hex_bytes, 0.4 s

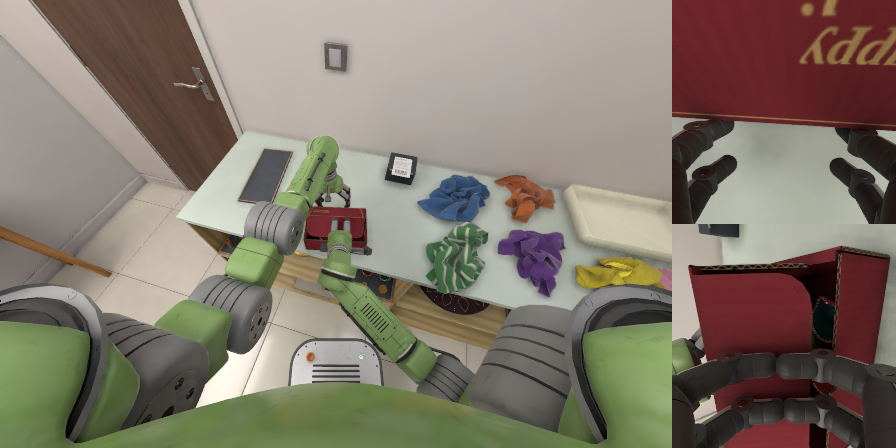R 16 638 379, 5 59 81, -3 81 -58, 0, tips 18 -11 124, 18 3 121, -18 6 123, -18 -7 123. L -9 686 536, 12 99 1, -99 12 6, 80, tips 18 48 147, 18 -48 147, -18 -48 147, -18 48 146. Base. Head 0 57. Camera 760, 0 84 54, 100 0 0

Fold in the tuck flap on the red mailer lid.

7FD7568BF988809800E778007EF81F80082C82E8008318328007DE82C8008008008008008005C47FC8027F38007F77F2800800800800800800800800800800800
